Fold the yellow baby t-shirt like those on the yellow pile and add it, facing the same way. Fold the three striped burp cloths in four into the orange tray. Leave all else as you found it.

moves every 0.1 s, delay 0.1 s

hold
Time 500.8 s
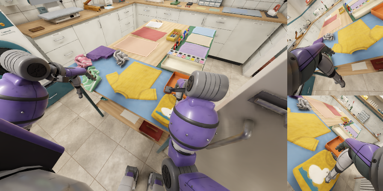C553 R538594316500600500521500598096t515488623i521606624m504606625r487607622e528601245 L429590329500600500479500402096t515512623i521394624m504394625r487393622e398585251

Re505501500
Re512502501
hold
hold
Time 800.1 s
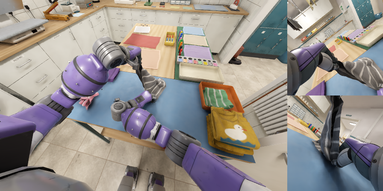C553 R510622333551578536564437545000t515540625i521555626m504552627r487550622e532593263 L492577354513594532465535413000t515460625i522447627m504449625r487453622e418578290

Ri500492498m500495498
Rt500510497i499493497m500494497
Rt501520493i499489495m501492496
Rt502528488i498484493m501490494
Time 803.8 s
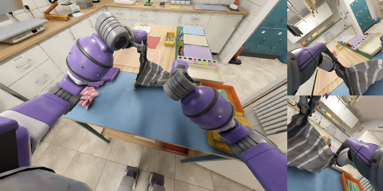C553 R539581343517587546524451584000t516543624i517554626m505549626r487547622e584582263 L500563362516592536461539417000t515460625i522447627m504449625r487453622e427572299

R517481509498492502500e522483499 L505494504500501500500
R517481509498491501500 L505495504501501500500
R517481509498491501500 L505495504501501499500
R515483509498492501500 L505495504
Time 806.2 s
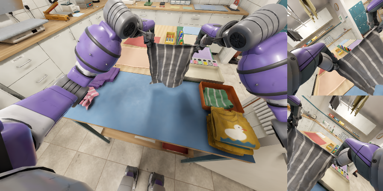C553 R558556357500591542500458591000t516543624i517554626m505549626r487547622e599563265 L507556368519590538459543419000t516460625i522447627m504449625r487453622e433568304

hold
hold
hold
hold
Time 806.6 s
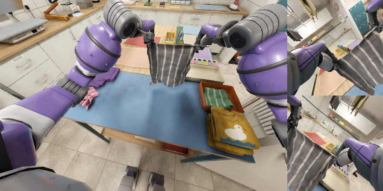C553 R558556357500591542500458591000t516543624i517554626m505549626r487547622e599563265 L507556368519590538459543419000t516460625i522447627m504449625r487453622e433568304

hold
hold
hold
hold
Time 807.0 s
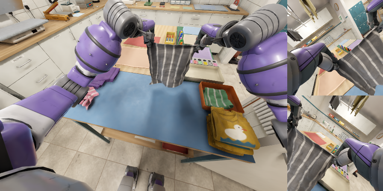C553 R558556357500591542500458591000t516543624i517554626m505549626r487547622e599563265 L507556368519590538459543419000t516460625i522447627m504449625r487453622e433568304

hold
hold
hold
R500503506 L500502506
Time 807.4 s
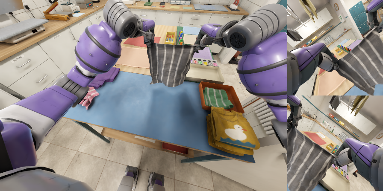C553 R558556357500591542500458591000t516543624i517554626m505549626r487547622e599563265 L507556368519590538459543419000t516460625i522447627m504449625r487453622e433568304

R500505511501500500500 L499504511501500500500
R499506514502500500500 L499506514502501499500
R499506514502500500500 L499506514
R500505514502500500500 L499505514502500499500
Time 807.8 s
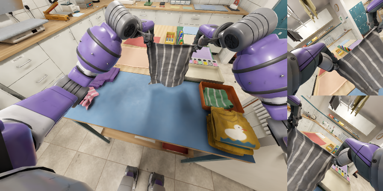C553 R558558362500590544500456590000t516543624i517554626m505549626r487547622e598564266 L507558372520590539459544420000t516460625i522446627m504449625r487453622e433569304

R499505513502500500500 L499505513
R500505513502500500500 L499506513502500499500
R500506511 L499505512
R498505504 L499506504
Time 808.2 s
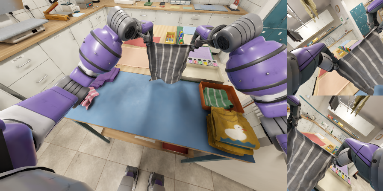C553 R558560368500589546500454589000t516543624i517554626m505549626r487547622e595565269 L506560379521588542460547421000t516460625i522446627m504449625r487453622e434569303

R498506495499500500500 L498506495499500500500
R498506489 L497506489498500501500
R498506488498500500500 L497505488498500501500
R497507487498500500500e506500494 L498507487498500501500
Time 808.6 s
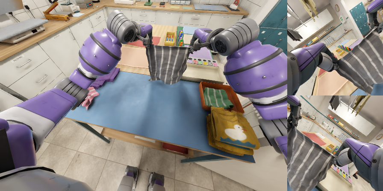C553 R557563365500589545500455589000t516543624i517554626m505549626r487547622e595566267 L505562376520589540459545421000t516460625i522446627m504449625r487453622e433571302

R497507486498500500500e506500493 L497507486498500501500
R497507485497500500500 L497507485498500501500
R496506484 L496507484498500501500
R497508483498500500500 L496508484498500501500
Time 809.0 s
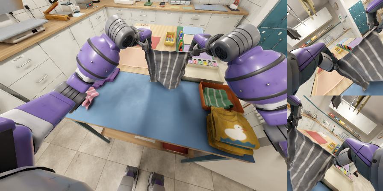C553 R556566359500591542500458591000t516543624i517554626m505549626r487547622e597567265 L504566370519591538459543419000t516460625i522447627m504449625r487453622e430573300

R497508483498500500500 L497508483498500501500
R496508483497500500500 L497508482498500501500e491503495
R496509482497500500500 L496509481498500501500
R496510481 L496509482498500501500
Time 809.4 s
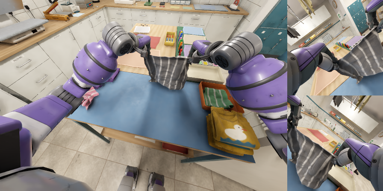C553 R554569352500592539500461592000t516543624i517554626m505549626r487547622e599569261 L503569362518592536458540418000t516460625i522447627m504449625r487453622e427575297

R496509481498499500500 L496509481498500501500
R496510481497499500500 L496510481497500501500
R496510481497500500500 L496511481497500502500
R495511480497500500500 L496512481
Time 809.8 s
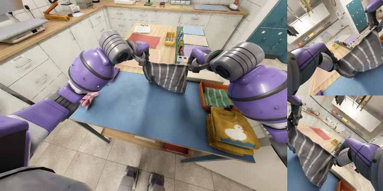C553 R552574342500593536500464593000t516543624i517554626m505549626r487547622e601572255 L501574353516593532458536417000t516460625i522447627m504449625r487453622e423578293

R495511480 L495511481498500501500
R496512481498500500500 L495512481498500501500
R496512482497500500500 L496512481498500501500
R496513482497500500500 L497512482498500501500
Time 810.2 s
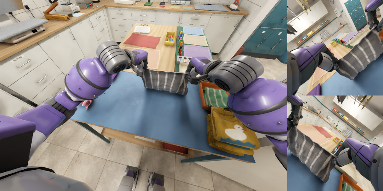C553 R550579334500594533500467594000t516543624i517554626m505550626r487547622e603574250 L499579345515594530457533416000t516460625i522447627m504449625r487453622e420580289

R496513482497500500500 L496512482498500501500
R496513482e504501488 L496513482498500501500
R496512483498500500500 L497513483498500501500
R496513484497500500500 L497513484498500501500
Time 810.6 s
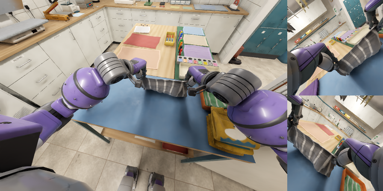C553 R549584326500595530500470595000t516543624i517554626m505550626r487547622e604575245 L497584337514595528457531415000t516460625i522447627m504449625r487453622e417583284

R497513485 L496514484497500502500
R497513485498500500500 L496513485
R497513485498500500500 L497513486498500501500
R497513486497500500500 L498513486498500501500
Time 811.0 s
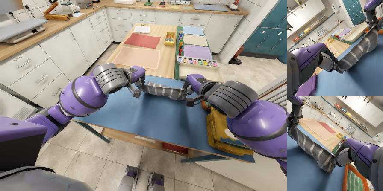C553 R547589320500596528500472596000t516543624i517555626m505550626r487547622e604577242 L496589331512596525457528414000t516460625i522447627m504449625r487453622e415584281

R497513487 L498513487498500501500
R497512488498500500500 L498512488498500501500
R497512489497500500500 L497512489498500501500
R498511490 L497511490498500501500
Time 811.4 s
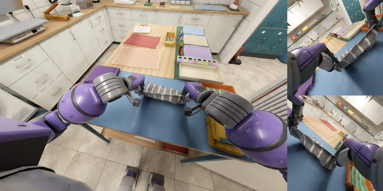C553 R546595315500597525500475597000t516543624i517555626m505550626r487547622e605578237 L495594326511597522456525414000t516460625i522447627m504449625r487453622e413586276

R498510491498500500500 L498511491498500501500
R498509492498500500500 L499509492498500501500
R499509493497500500500 L499508493498500501500
R499506496 L499505496
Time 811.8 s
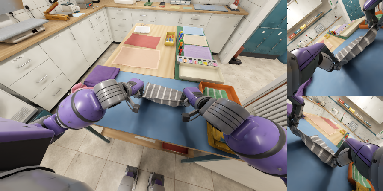C553 R545599311500598521500479598000t516543624i517555626m505550626r487547622e604579234 L494599322510598519456521413000t516460625i522447627m504449625r487453622e412587273

R500502498
hold
hold
hold
R501499505498501500500 L502499505497499501500
